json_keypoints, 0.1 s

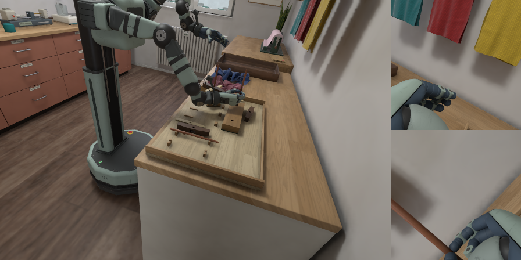R 710 -89 916, 50 85 16, 86 -50 -5, 0, tips 14 30 90, 16 46 92, 6 36 59, -8 35 52. L 537 78 1078, 66 -67 -35, -72 -70 -1, 81, tips 13 10 103, 18 -89 104, 3 -89 105, -11 -90 102. Base. Camera 699 -964 1255, -16 81 -57, 95 28 12
{"right": {"points": [649.7, -190.9, 896.6, 701.5, -84.0, 916.7, 718.8, -94.1, 915.7], "thumb": [14.2, 29.6, 90.1], "index": [15.5, 45.7, 92.1], "middle": [5.5, 36.4, 58.5], "ring": [-8.4, 34.6, 52.1]}, "left": {"points": [458.2, 158.4, 1120.6, 501.1, 43.3, 1077.7, 573.1, 113.6, 1079.2], "thumb": [12.6, 10.3, 103.3], "index": [17.8, -89.0, 104.3], "middle": [3.3, -89.5, 105.3], "ring": [-10.6, -90.1, 102.1]}, "base": [0.0, 0.0, 0.000]}

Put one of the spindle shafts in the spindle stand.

{"right": {"points": [649.7, -191.3, 897.6, 702.0, -83.8, 912.1, 719.2, -93.9, 911.0], "thumb": [14.5, 31.7, 89.1], "index": [15.4, 43.3, 90.8], "middle": [5.4, 36.3, 58.8], "ring": [-8.4, 34.6, 52.0]}, "left": {"points": [458.0, 158.5, 1120.6, 501.0, 43.4, 1077.8, 572.9, 113.7, 1079.3]}}
